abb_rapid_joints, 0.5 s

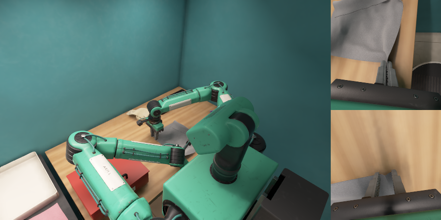R joints 95 40 -100 108 91 -82 -19, 555 -167 14, 1 0 -100, 100 -7 1, 27. L joints 98 3 -106 131 47 -63 47, 332 -150 26, 29 -53 -80, -94 0 -34, 2. Torso joints 542. Base. Camera -63 374 841, 56 -56 -61, -69 -72 3
T_ROB_R: MoveAbsJ [94.6,40.5,-100.1,107.6,90.7,-82.0,-19.3], vmax, fine, tool0;
T_ROB_R: g_MoveTo 26.6;
T_ROB_L: MoveAbsJ [97.7,3.4,-105.8,131.3,46.9,-62.6,47.0], vmax, fine, tool0;
T_ROB_L: g_MoveTo 1.9;
Set_torso [542.1];
Set_base [0.0,0.0,0.0];

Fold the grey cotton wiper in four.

T_ROB_R: MoveAbsJ [94.7,40.4,-100.1,107.6,90.6,-81.9,-19.3], vmax, fine, tool0;
T_ROB_R: g_MoveTo 20.6;
T_ROB_L: g_MoveTo 2.5;
